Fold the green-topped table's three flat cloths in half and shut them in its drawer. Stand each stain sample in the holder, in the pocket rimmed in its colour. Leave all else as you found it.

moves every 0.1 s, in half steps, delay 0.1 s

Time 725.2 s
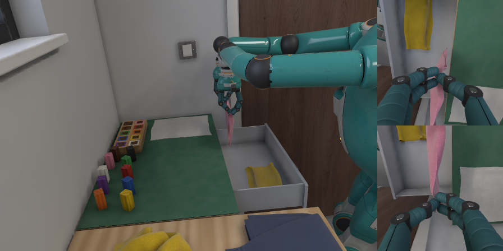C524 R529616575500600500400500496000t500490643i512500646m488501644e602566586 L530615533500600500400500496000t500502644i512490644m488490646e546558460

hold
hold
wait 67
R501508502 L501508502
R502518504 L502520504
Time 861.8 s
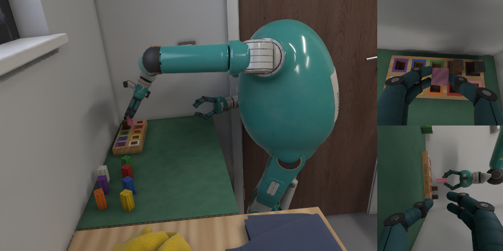C524 R498631590405498470502400501023t500480646i512519647m488520647e628636606 L422623574446584497496501600023t500520645i512480646m488480647e467551504

L518500588
L516502584
L512510564
L510520544
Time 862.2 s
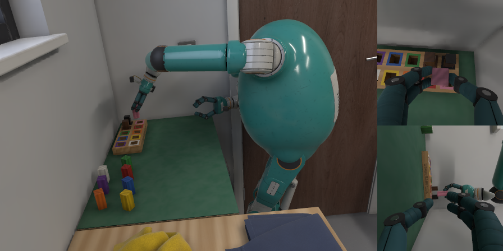C524 R498631590405498470502400501023t500480646i512519647m488520647e628636606 L425623593446584497495500600023t500520645i512480646m488480647e471555522

L503530523
L501534508
L501528502
L500518500
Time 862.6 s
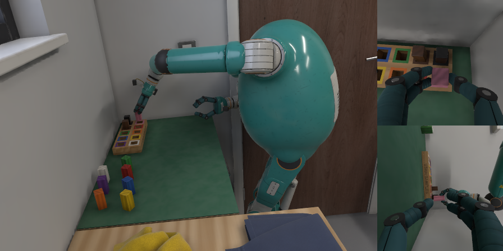C524 R498631590405498470502400501023t500480646i512519647m488520647e628636606 L426630597446584497495500600023t500520645i512480646m488480647e474559529

L500508500
hold
hold
hold
L498502501498498501500
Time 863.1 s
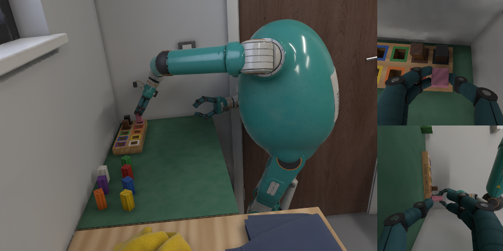C524 R498631590405498470502400501023t500480646i512519647m488520647e628636606 L426631597445584498495500600023t500520645i512480646m488480647e474560529

L498506501
L501508502497500499500
L500508500
L500508500
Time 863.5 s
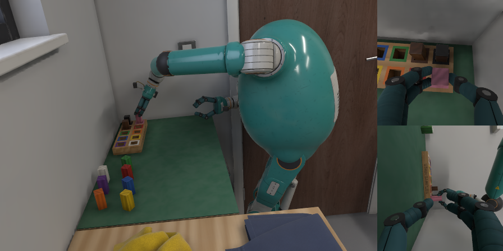C524 R498631590405498470502400501023t500480646i512519647m488520647e628636606 L426632597446584496495501600023t500520645i512480646m488480647e475561530

L500510500
L500512500
L500512500t500489497i500510497m500511496
L500510500
